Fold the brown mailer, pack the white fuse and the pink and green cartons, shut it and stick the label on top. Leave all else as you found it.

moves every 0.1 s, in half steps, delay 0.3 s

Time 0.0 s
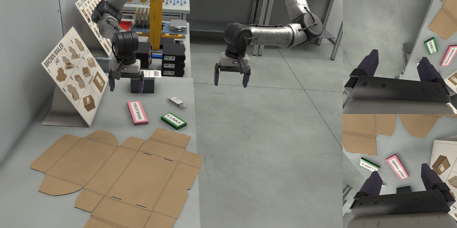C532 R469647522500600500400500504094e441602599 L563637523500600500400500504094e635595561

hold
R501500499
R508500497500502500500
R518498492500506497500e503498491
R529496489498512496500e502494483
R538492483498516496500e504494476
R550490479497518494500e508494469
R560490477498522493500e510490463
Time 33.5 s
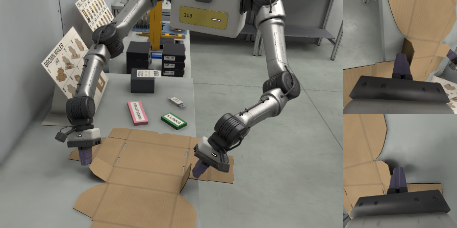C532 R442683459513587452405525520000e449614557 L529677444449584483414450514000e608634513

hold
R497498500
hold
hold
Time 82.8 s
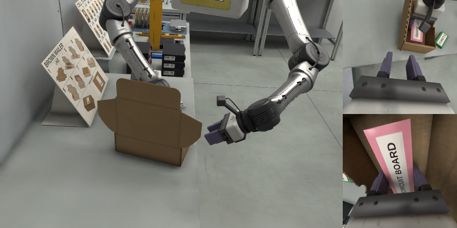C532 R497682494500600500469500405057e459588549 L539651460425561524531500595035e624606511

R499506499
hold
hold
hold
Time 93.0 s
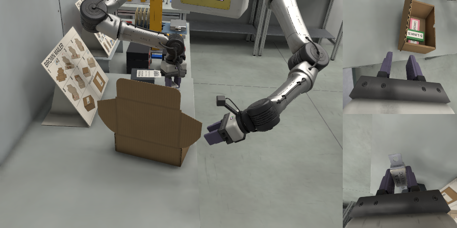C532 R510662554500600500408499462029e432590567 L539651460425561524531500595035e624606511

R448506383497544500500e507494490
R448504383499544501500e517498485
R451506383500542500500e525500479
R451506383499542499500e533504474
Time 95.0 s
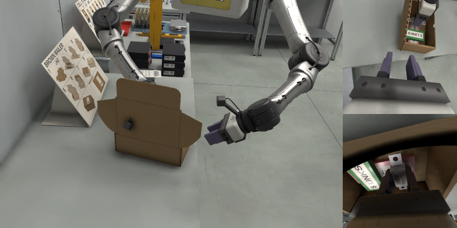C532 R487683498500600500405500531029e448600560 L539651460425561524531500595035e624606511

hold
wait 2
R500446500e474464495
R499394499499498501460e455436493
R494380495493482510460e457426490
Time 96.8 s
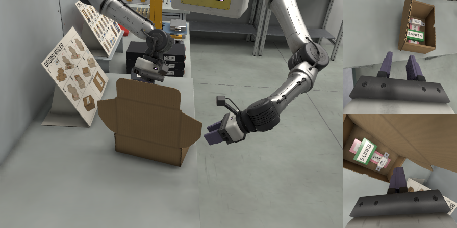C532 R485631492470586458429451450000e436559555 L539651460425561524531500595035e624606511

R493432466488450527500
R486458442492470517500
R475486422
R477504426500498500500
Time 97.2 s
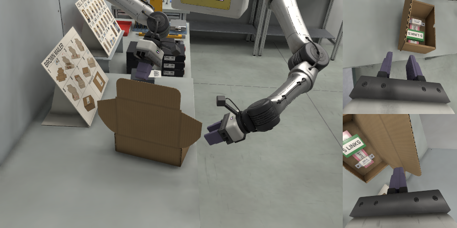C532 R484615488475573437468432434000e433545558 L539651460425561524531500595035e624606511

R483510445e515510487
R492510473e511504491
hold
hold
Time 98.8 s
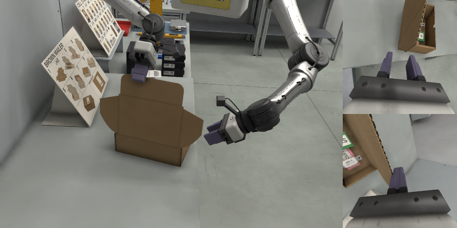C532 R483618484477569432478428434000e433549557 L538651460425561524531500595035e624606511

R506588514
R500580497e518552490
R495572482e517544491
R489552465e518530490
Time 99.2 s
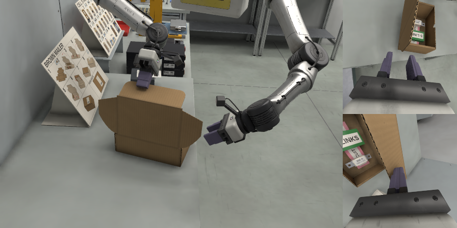C532 R485631492477570432478429434000e434559557 L539651460425561524531500595035e624606511

R486534457
R491518469
R496506496
R503486544
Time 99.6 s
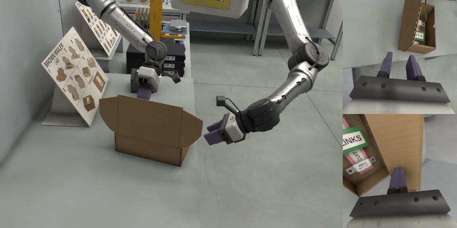C532 R484643486477570432478428434000e438566554 L539651460425561524531500595035e624606511

R504466586501500499500
R493458601504498493500e445464541
R476460590507496484535
R445468561512490473500
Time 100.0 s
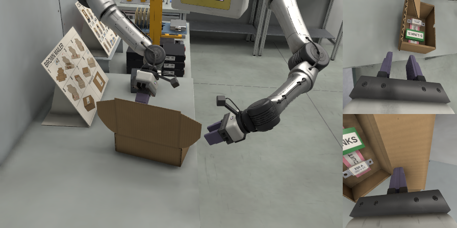C532 R484642490478570432477429434000e434564557 L539651460425561524531500595035e624606511

R415478535517486461500
R393482520520484456500
R394482513518484454500e435454604
R422486504513488466500e466462562
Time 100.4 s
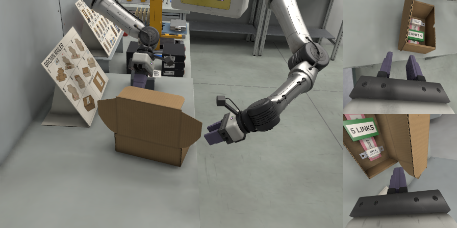C532 R477635506492577436471437428000e417556574 L539651460425561524531500595035e624606511

R453492497508494477500e491464522
R469494495505496486500e506462497
R470496497507496487500e508458494
R469496498507496487500e510464493
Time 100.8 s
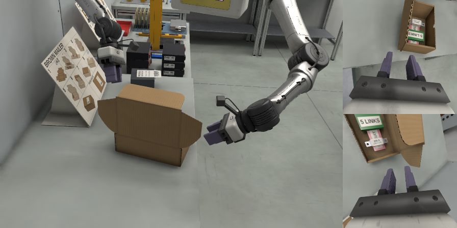C532 R458632508520582446464455418034e409548588 L538651460425561524531500595035e624606511

R469496495504496487500e501486501
R471498484505496486500e488528516
R475502465508494480500e482574519
R479506453511490474500
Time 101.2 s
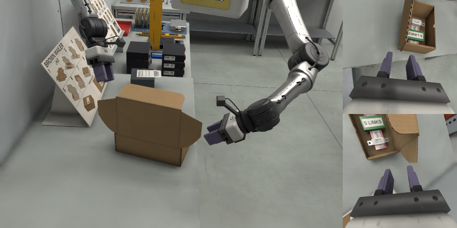C532 R452631507528582450462461416035e410542587 L539651460425561524531500595035e624606511

R480510445510488471500
R480532445512488467500
R484560450513488463500
R492582471514486461500
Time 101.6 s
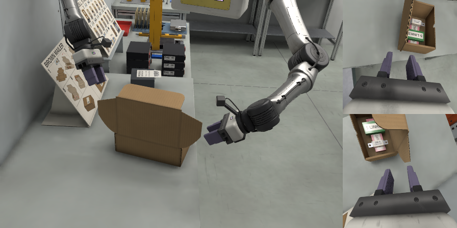C532 R446631499544579457461473412035e408559589 L539651460425561524531500595035e624607511

R494590492514486461500e567626456
R496574504512490470500e560602468
R499542507
hold
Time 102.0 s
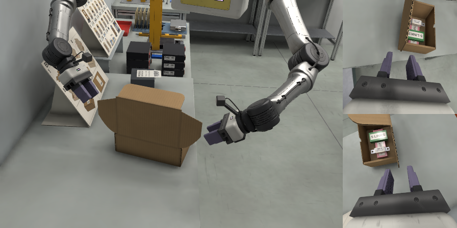C532 R443644491567568470466492406035e419583579 L539651460425561524531500595035e624607511

R496500499500500500500
hold
hold
hold
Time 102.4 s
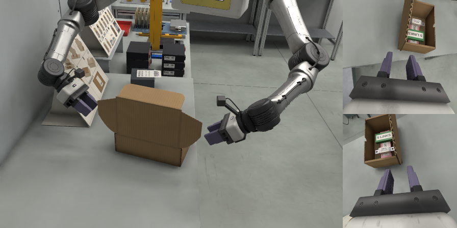C532 R443651492575561474468499405035e423590577 L539651460425561524531500595035e624607511

R500498500
hold
Re502508507
Re505522510
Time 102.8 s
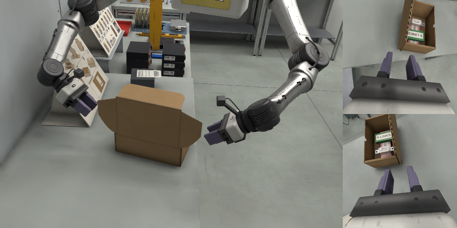C532 R443651492575561475468500405035e423590577 L539651460425561524531500595035e624607511

Re507528510
Re509528508
Re510528510
Re512528508
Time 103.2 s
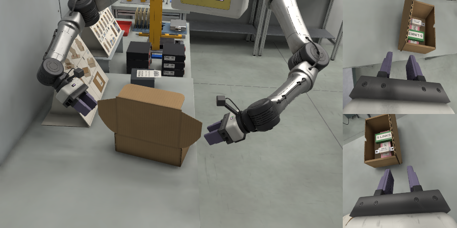C532 R442651492575561475468500405035e424593578 L539651460425561524531500595035e624607511

Re513528507
Re514528505
Re516528504
hold
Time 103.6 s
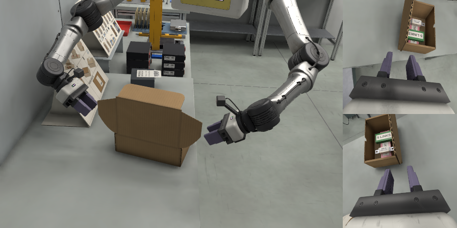C532 R443651492575561475468500405035e426599580 L539651460425561524531500595035e624606511

Re507512501
hold
hold
hold
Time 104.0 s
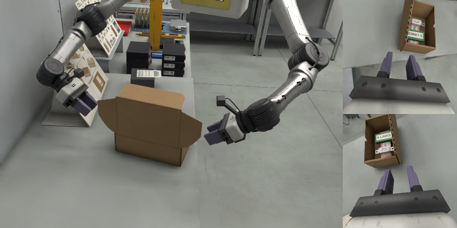C532 R443651492575561475468500405035e428603580 L539651460425561524531500595035e624607511

R525500491 L476500508
R550500481 L451502514499500499500
R564502478501500501500 L438502519
R557500480501500501465 L447502516499502499465
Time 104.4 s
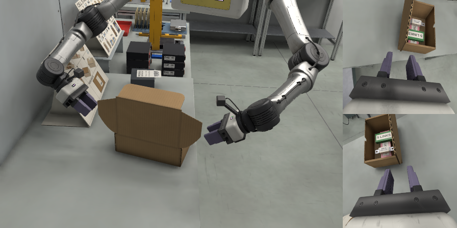C532 R443651492575561475468500405035e428603580 L539651460425561524531500595035e624607511

R536500488 L465500511
hold
R500500500
hold
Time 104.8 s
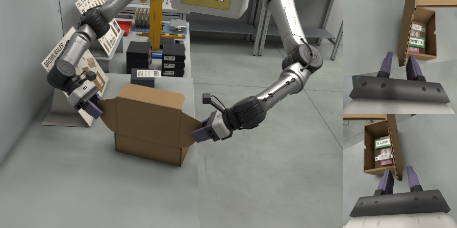C532 R455651487575562475468500405035e432606578 L527651464426562525532500595035e617608510

hold
L500500500
hold
R501500501500504500500 L501500501499496501500
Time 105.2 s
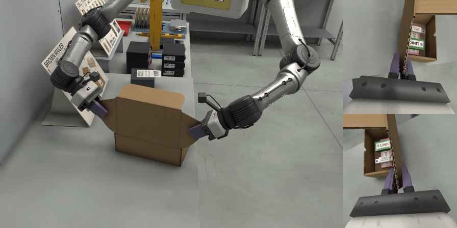C532 R456651487575562475468500405005e432606578 L526651464426562525532500595003e617608510

R502500507500524500500 L502502507499476501500e537502510
R506502514500546500500 L503502514500454500500
R511502521500556500500e457516586 L504502523500442500500
R513502521501558501500 L502502524500440500500
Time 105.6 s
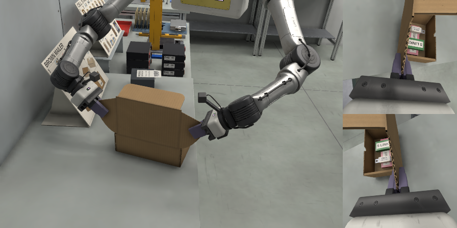C532 R456651487574562474467500405002e432606579 L526651464425562524531500595002e617608510

R513502515501556501500 L499502521500444500500
R512502514501552501500 L498502520500450500500
R513502512503550500500 L496502519500452500500e508540535
R516502512503550500500 L493502519500452500500e492564550
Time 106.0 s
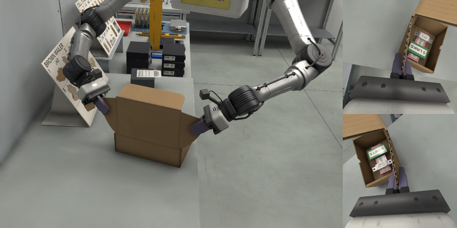C532 R458651491557561446432499427002e423609598 L527651468422562490488501599002e632608515

R519502509503550500500 L489502517500450500500
R519502507503552500500 L488504516500446500500
R521502504503554500500 L486504515500444500500
R523502502503556500500 L485502513500444500500
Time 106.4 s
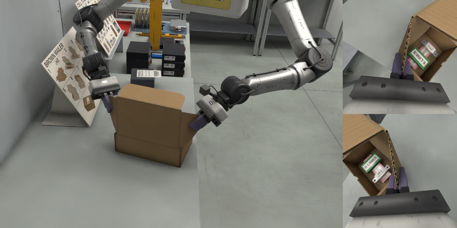C532 R461651493534561428410499457002e422613605 L526651472430561463454501589002e631619525

R520502499503550500540 L488502510500450500540
R510502498503528500540 L493502504500472500540
R503502497503508500540 L497502500500492500540
R500502497503500500540 L497502500500500500540
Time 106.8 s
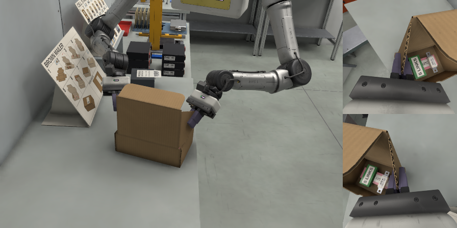C532 R465651494502561421400500497002e437628608 L523651475451561438422500562002e618634538

R503502500501498499540 L497502503500502500536
hold
L500500500
hold
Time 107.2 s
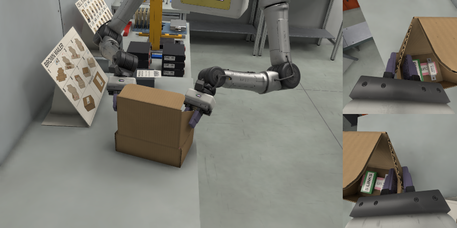C532 R465651494496561421400500505026e439629607 L522651475456561434417500556029e617635539

hold
hold
hold
hold
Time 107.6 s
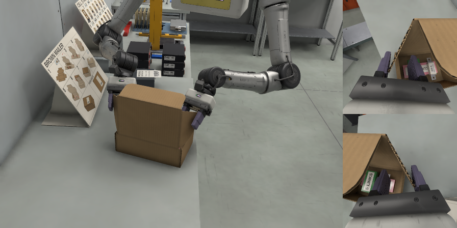C532 R465651494497561421400500504052e439629607 L523651475455561435418500557042e617635539

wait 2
R495500511501500501500 L510500507501500499500
R479500546507498501500 L545500526507502496500
R457498572513496501500 L576500533511504491500
R435494563514494500500 L588494511511504491500
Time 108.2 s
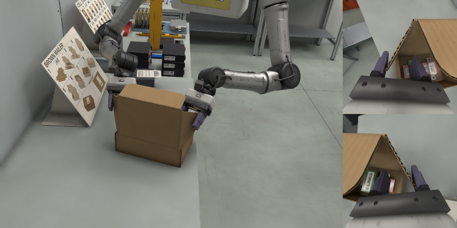C532 R465651494497562421400500504052e438629608 L523651475455561435418500557052e617635539

R420486529514494500500 L581486475511504491500e573456475
R412480494514496500500 L568480443511504491500e554448457
R424482467514496500500 L543480428511504491500
R450490442514496500500 L506490423513504493500
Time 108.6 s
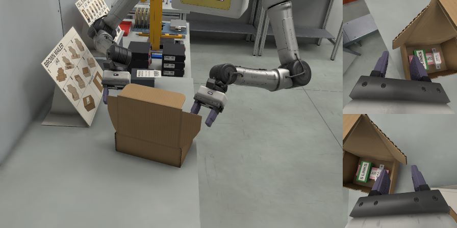C532 R455651507499568427400499501052e427622617 L538651479457568440419501559052e633629538

R487494438513496501500 L473496441511504494500
R532496478508498500500 L462498500
R563500524503498500500 L465500555501502499500
R569506538500496500500 L467506573501506499500
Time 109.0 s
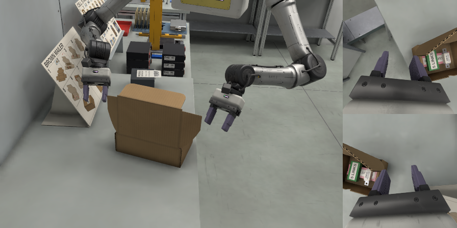C532 R442648498501575434400500498052e424615606 L543648465460575448421500561052e631622528

R556504517500488500500 L465502549500514500500
R532496489500468500500 L468496511500532500500
R516498480500452500500 L476498494500546500500
R509500481500446500500 L481500491500554500500
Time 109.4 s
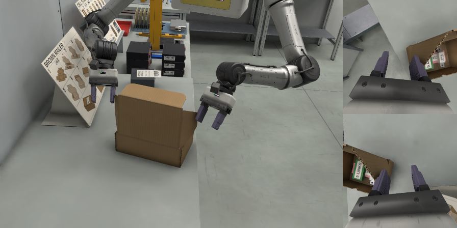C532 R452648501502577436400500496052e426618607 L537648472460577450422500563051e628625530

R511500483500446500500 L480502495500556500500
R512500481500444500500 L478500491500556500500
R515500478500444500500 L476500491500554500500
R516500480500444500500 L476498494500554500500
